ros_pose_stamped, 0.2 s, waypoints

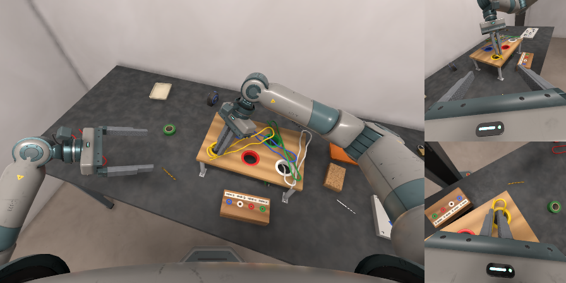R 503 -25 162, -23 37 -90, 85 53 0, 13. L 451 208 246, 29 -87 -41, -95 -31 0, 128. Base. Head 0 54. Camera 127 1 744, 58 0 -82, 0 -100 0
right_pose: {position: {x: 0.5028, y: -0.0251, z: 0.1618}, orientation: {x: -0.475, y: -0.852, z: -0.107, w: 0.194}}
right_gripper: {position: 0.0129}
left_pose: {position: {x: 0.4512, y: 0.2082, z: 0.2455}, orientation: {x: 0.680, y: -0.491, z: 0.442, w: 0.318}}
left_gripper: {position: 0.1280}
base: {forward: 0.0000, left: 0.0000, turn_left: 0.000}
head: {pan: 0.000, tilt: 0.950}

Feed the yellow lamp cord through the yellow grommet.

right_pose: {position: {x: 0.5029, y: -0.0250, z: 0.1612}, orientation: {x: -0.476, y: -0.852, z: -0.107, w: 0.190}}
right_gripper: {position: 0.0133}
left_pose: {position: {x: 0.4615, y: 0.2326, z: 0.2376}, orientation: {x: 0.704, y: -0.462, z: 0.450, w: 0.298}}
left_gripper: {position: 0.1190}
base: {forward: -0.0001, left: -0.0005, turn_left: 0.000}
head: {pan: 0.000, tilt: 0.948}
